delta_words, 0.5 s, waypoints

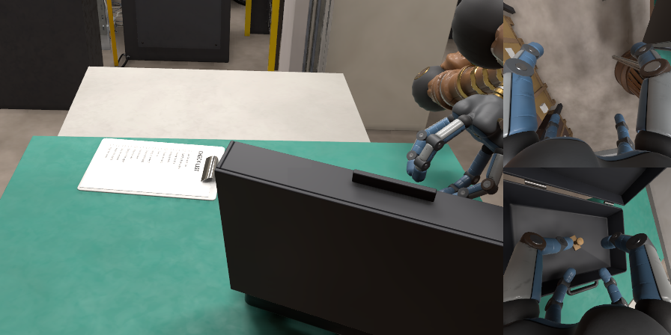R 352 586 831, -59 75 -28, -45 -2 89, 79, tips 0 -49 179, 49 0 179, 0 49 179, -49 0 178. L 452 536 324, -10 99 2, -51 -7 86, 195, tips 0 110 179, 110 0 179, 0 -110 179, -110 0 179. Camera 814, 3 56 82, 100 -5 0

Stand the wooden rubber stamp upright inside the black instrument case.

R down 1 away 2 open 1t500501500i501500500m499500500r501500500 L right 0 tipaway 0
